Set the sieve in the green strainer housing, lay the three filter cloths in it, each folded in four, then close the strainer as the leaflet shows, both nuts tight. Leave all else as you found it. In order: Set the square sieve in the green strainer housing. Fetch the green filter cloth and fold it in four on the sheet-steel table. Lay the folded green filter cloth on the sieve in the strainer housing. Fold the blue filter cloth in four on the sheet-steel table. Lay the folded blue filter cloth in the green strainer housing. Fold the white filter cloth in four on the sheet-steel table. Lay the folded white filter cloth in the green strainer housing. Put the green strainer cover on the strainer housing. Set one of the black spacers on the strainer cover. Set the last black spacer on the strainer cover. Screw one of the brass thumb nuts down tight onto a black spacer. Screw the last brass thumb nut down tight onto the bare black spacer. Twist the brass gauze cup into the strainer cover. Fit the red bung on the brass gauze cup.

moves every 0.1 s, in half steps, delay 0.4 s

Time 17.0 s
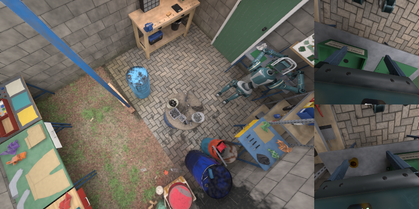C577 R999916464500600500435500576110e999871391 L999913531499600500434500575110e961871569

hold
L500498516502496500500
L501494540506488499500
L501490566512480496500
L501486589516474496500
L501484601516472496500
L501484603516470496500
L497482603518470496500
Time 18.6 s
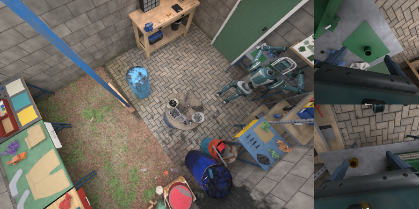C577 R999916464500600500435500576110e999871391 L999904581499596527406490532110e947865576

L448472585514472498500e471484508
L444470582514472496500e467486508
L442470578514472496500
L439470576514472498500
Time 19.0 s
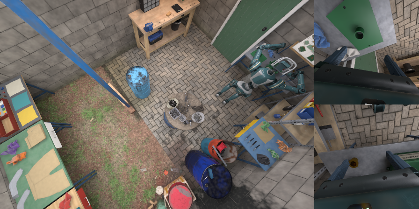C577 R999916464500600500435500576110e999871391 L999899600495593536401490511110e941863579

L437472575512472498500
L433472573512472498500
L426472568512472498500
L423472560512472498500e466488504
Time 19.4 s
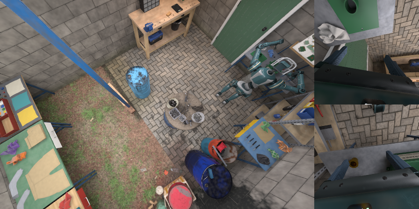C577 R999916464500600500435500576110e999871391 L998891620487588545401493485110e934860580

L419472557512472498500
L418472555512472498500
L418476555512472498500
L416476551510472501500
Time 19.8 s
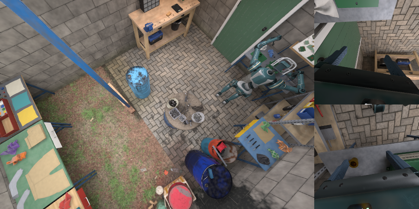C577 R999916464500600500435500576110e999871391 L984886634479585548406495467110e928859582

L409476546510472501500
L408478540510472501500e470492500
L406482534508472501500
L403482529508472499500
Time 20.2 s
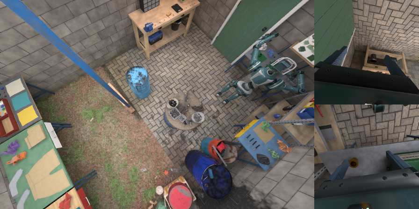C577 R999916464500600500435500576110e999871391 L963879648467580550417501444110e921858583

L401484529508472501500
L403484527508472501500
L402486523508472501500
L399488515508472501500
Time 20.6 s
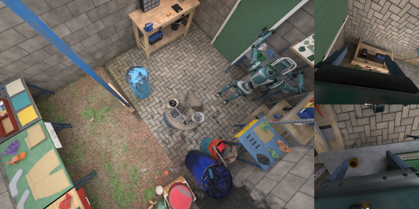C577 R999916464500600500435500576110e999871391 L942874656456577547431505428110e914857583

L398492509506472501500e465498496
L398494503506472501500
L397496501506472503500
L403498500504472503500
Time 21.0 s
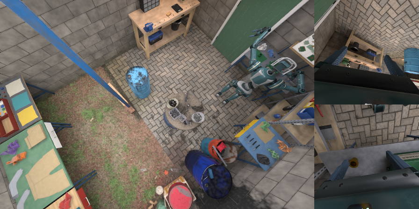C577 R999916464500600500435500576110e999871391 L919871661446574541448509415110e907857583

L413496499502474502500
L429496497502480502500
L447498499504486501500
L468500500502492502500
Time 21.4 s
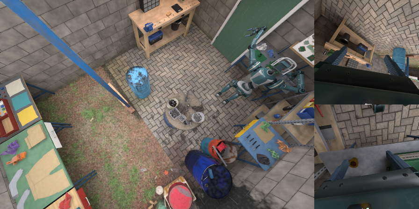C577 R999916464500600500435500576110e999871391 L896870661438572531468513406110e899858582

hold
L498500500500500500500
hold
R500500500500500500460
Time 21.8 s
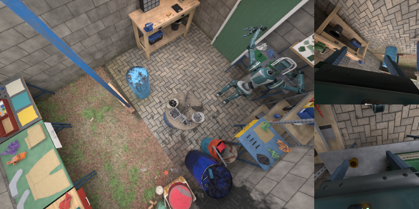C577 R999916464500600500435500576110e999871391 L882869661433570524481515403110e896859582

R504500499500504500460 L508502497498504500500
R512498500500510500460 L515504492496512499500
R520498499500516500460 L525508487494520497500
R524498501500520500460 L532510482491528495500
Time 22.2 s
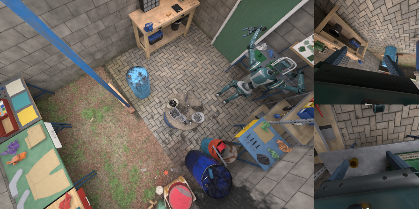C577 R999916464500600500435500576110e999871391 L881869661433570523481515403110e896859582

R528496500500524500460 L538512479489532495500e458510489
R530496500500524500467 L537512477490532497500
R530496500500524500500 L540512479490532497500
R530498500500524500500 L540514479487532496500
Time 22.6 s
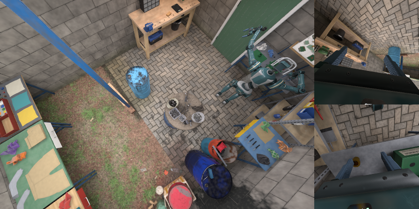C577 R999915464500600500442500582077e999871391 L886871659437572528470511405110e892860581

R528498500500524498500 L537514477487532496500
R528496500500524498500 L537512477489532495500
R530496500500524500500 L538512479489532495500
R530496500500524500500 L540514479487534496500
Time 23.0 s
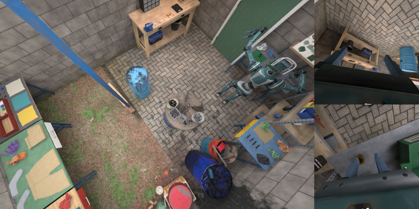C577 R999914464499600500459500591041e999871393 L894874654447577537447505415110e884863579

R528496500500524500500 L539514477487534496500
R528496500502524500500 L539514477489532495500
R530498500502524500500 L539514477489532495500
R530498500500524498500 L539514477490532497500
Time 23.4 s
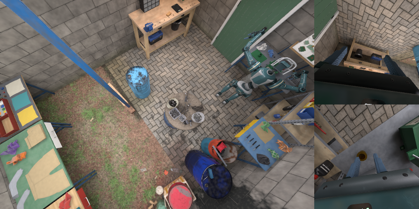C577 R999914464499600500476500597040e999870395 L903876649460582542428500431110e879866578

R530496500500524498500 L539514477490532497500
R528496500500524500500 L539512475487532496500
R528498500500524500500 L539512475487532496500
R530498500500524500500e502490512 L539514475489532495500
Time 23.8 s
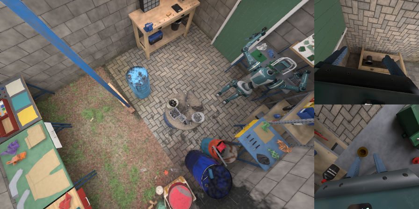C577 R999913464499600500493500600040e999870397 L911879645473586543414498449110e877868577

R532500500500524500500 L539514473489532495500
R532502500500524500500 L539512471488532498500
R534508500500524500500 L540514463488534500500
R536510499500524498500 L542516452488534500500e496496497
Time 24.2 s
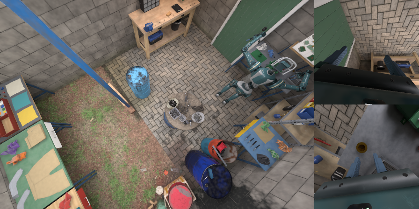C577 R999913464500600500514500599040e999869400 L921882639487591540403498475110e876870577

R536512497500524498500 L541520440488532502500
R536514497500524500500 L542520432488530504500
R538514499500524500500 L543522428487532506500
R538514499500524500500 L543520428487532506500
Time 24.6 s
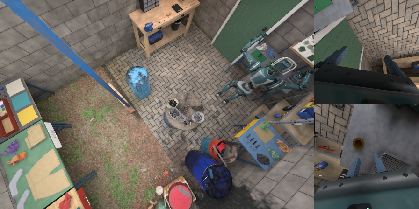C577 R999913464500600500532500595040e999868403 L930886631499594534400498501110e876870577

R538516497502524500500 L541520428487532506500
R538516499502524498500 L541520426487532506500
R538514499500524498500 L541520426487532506500
R538514499500524500500 L541520428487532506500e519484506
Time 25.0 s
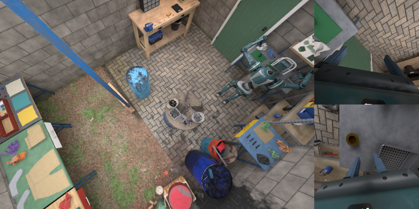C577 R999916464500600500549500587040e999869408 L940890616503597525403497525110e876870577

R538514499500524500500 L543520428487532506500
R538516497500524500500 L541520426489532506500
R534514500500522500500 L537520431489530506500
R532512500500520500500 L534516439489526506500
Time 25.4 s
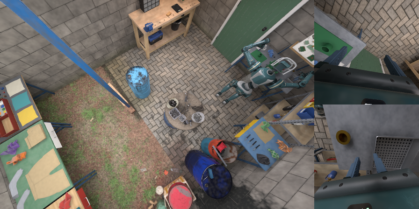C577 R999920463500600500565500576040e999870414 L949894600504599514413496549110e879869578

R528510500500518498500 L530514450490522503500
R520508499500514498500 L521512461492518503500
R512504498 L511506476
R504502499500502500500 L505502491498504500500
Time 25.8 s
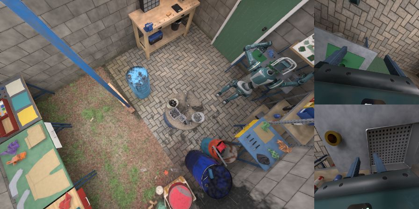C577 R999923463500600500577500563040e999872424 L958899584501600505427498568110e885866580

hold
hold
R497518494
R497538490500498500500
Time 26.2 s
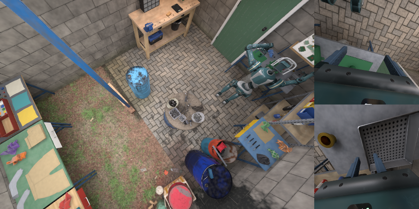C577 R999925463500600500582500557040e999874433 L963901577500600500434500575110e890864582

R497548490
R497548494
R499548496
R500544498
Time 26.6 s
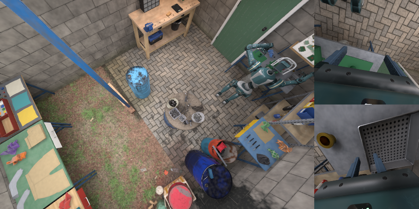C577 R999927462500600500582500557040e999875431 L963901577500600500435500576110e890864582

R500526500
R500508500
hold
hold
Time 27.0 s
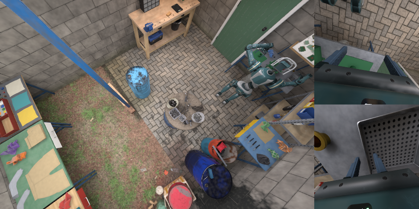C577 R999938461500600500582500557040e999879427 L963901577500600500435500576110e890864582

R500500500500500500460
hold
hold
hold
hold
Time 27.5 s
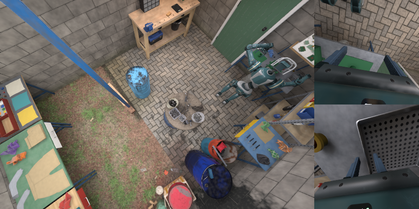C577 R999940461500600500582500557040e999881427 L963901577500600500435500576110e890864582

hold
hold
hold
R498486500
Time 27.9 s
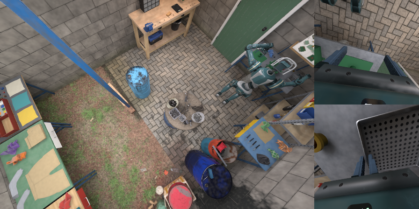C577 R999940461500600500582500557008e999881427 L963901577500600500435500576110e890864582

R498472500
R496454501
R494444501
R494440501
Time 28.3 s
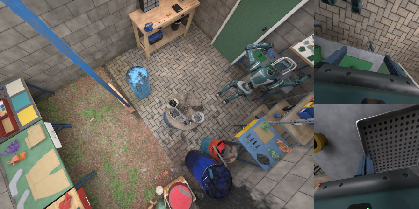C577 R999940461500600500582500557003e999881427 L963901577500600500435500576110e890864582

R494444501
R494448501
R496454501
R498462500
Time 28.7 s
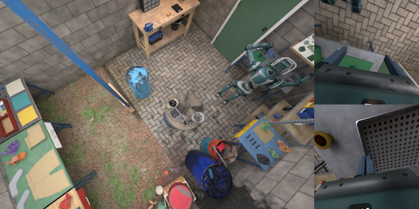C577 R999931461500600500582500557003e999877426 L963901577500600500435500576110e890864582

R498474500
R498486500
hold
R502498500
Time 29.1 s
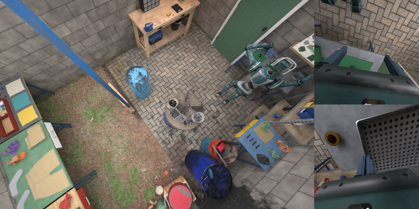C577 R999920461499600500582500557003e999872425 L963901577500600500435500576110e890864582

hold
hold
R485486508
R470472518
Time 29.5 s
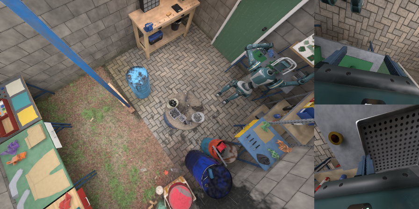C577 R999917461499600500582500557003e999870425 L963901577500600500435500576110e890864582

R455458526
R444454533e492472469
R437456540502498498500
R435464543
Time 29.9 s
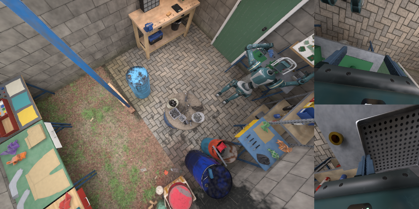C577 R999916462499600500582501557003e999870424 L963901577500600500435500576110e890864582

R434480549
R434492555
R433496557
R432498555
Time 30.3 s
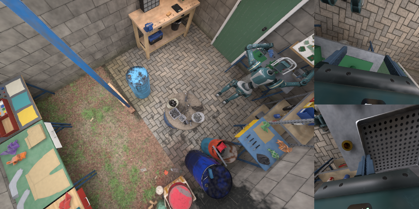C577 R999908468500600500582500557003e999864417 L963901577500600500435500576110e890864582

R434500555
R435500557
R433498557e498486531
R432498555e496484533
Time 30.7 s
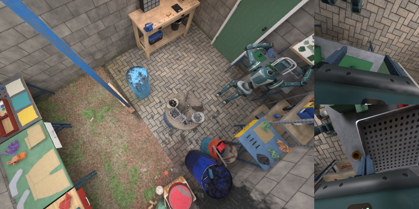C577 R999904480500600500582500558003e999863417 L963901577500600500435500576110e890864582

R434498555e497488537
R434498555e497492539
R432498555e495492543
R434498555e492488545
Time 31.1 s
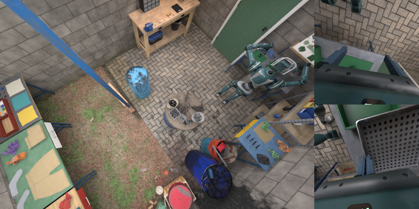C577 R999905491500600500582500558003e999861423 L963901577500600500435500576110e890864582

R434498555e490490550
R434498555e487488554
R434502555
R438508552
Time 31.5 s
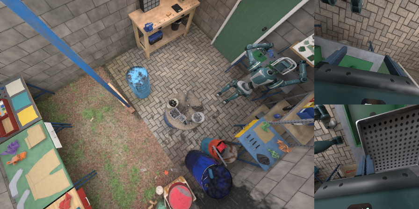C577 R999904503500600500582500558003e999859431 L963901577500600500435500576110e890864582

R455528538
R475546521
R491548509500500500500
R496536502
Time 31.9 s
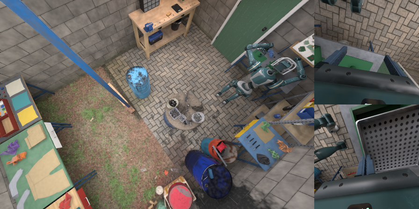C577 R999905517500600500582500558003e999857443 L963901577500600500435500576110e890864582

R500518500
hold
hold
R500498500
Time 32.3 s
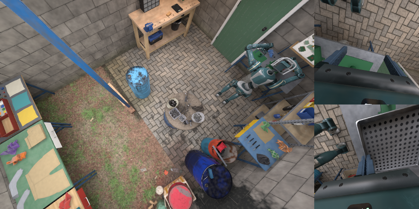C577 R999912523500600500582500558003e999860448 L963901577500600500435500576110e890864582

hold
R500502500
R502508500
R502510500
R502510500
R502510498
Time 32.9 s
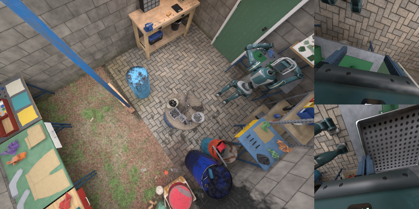C577 R999916523500600500582500558003e999861448 L963901577500600500435500576110e890864582

R502508498
R500508500
R500510502
R500510500
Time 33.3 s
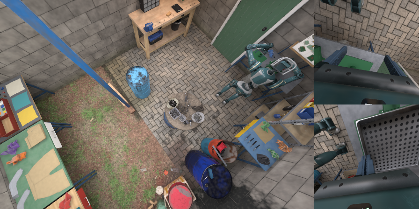C577 R999918523500600500581500558003e999862448 L963901577500600500435500576110e890864582

R500508500500500500500
R502508500
R502510502498500502500
R500510502498500502500
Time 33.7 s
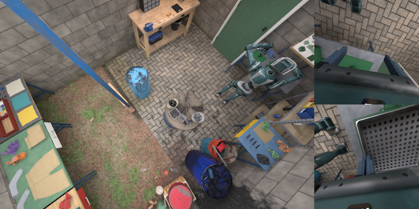C577 R999920522500600500582500558003e999863448 L963901577500600500435500576110e890864582

R500510500498500502500
R500508500499500504500
R500508500497500504500
R500508502496500502500
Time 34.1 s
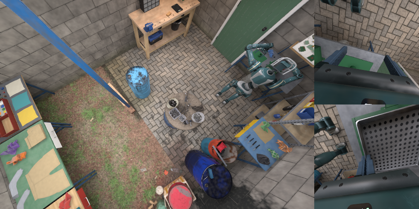C577 R999923522499600499582502558003e999865449 L963901577500600500435500576110e890864582

R500510502498500502500
R500508500498500502500
R502506500498500502500
hold
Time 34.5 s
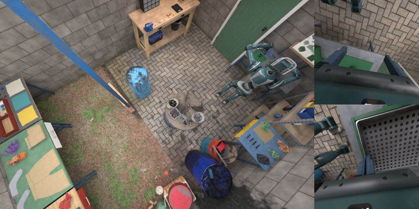C577 R999925522495600496581506558003e999867450 L963901577500600500435500576110e890864582

hold
hold
hold
hold
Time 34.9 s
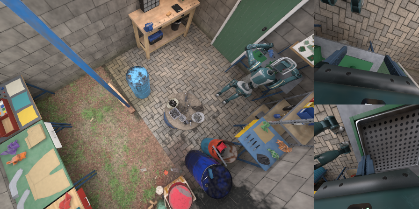C577 R999927523492600494581510558003e999868451 L963901577500600500435500576110e890864582

R502498502
hold
hold
R502500502500500500513
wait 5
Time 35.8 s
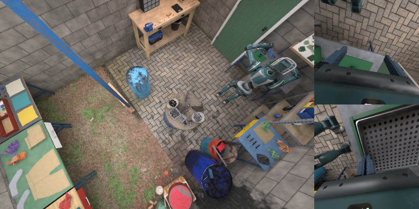C577 R999927523492599494581510557008e999868452 L963901577500600500435500576110e890864582

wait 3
R498502498
hold
R500500500
hold
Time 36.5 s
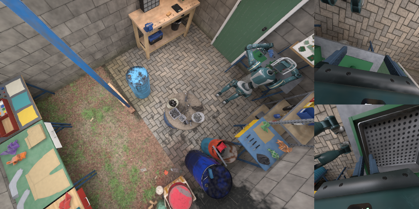C577 R999927523492599494581510557016e999868452 L963901577500600500435500576110e890864582

hold
R500484500502500498500 L502498498
R502462500503500496500 L505494495
R502436498507496491500e496462486 L507490491502500498500
R501416494509490489500e493450479 L511488489504500498500
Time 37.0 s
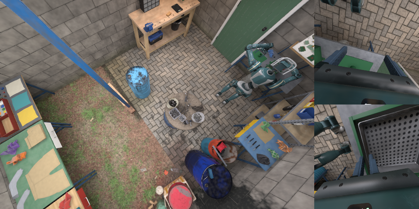C577 R999928523492599494581510557016e999868452 L963901577500600500435500576110e890864582

R498418484507482491500 L510488487504500498500
R495440474503474496500 L512488486502500498500e508482497
R494460469500468498500 L513486488501500496500e508484497
R494468467500464500500 L512486486
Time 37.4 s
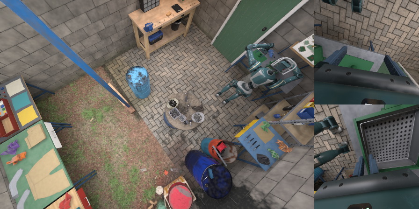C577 R999917522497600498580504560016e999864450 L964899576501600501435500576110e891863582

R494472467500464500500 L512488486502500498500
R494472467500466500500 L513488488
R492470467498466500500 L512488486502500498500
R492470467498466500500 L512486486502500498500
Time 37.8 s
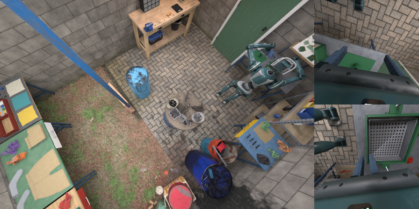C577 R999905517500600500566500575016e999857444 L967896573503600503435500576110e893860581

R494474467500466500500 L510486487502500498500
R494474469500466500500 L511488489502500498500
R494476472500466498500 L512488486503500496500
R495480474499466496500 L512486486
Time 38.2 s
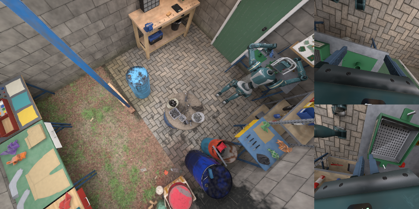C577 R999898509500600500543500590016e999855437 L970893570504600504435500576110e895858581

R497484474501468494500 L512486486502500498500
R497484476501466494500e499492476 L513488488502500498500
R499484478501466494500 L513488488502500498500
R497484478501466494500 L512486486502500498500
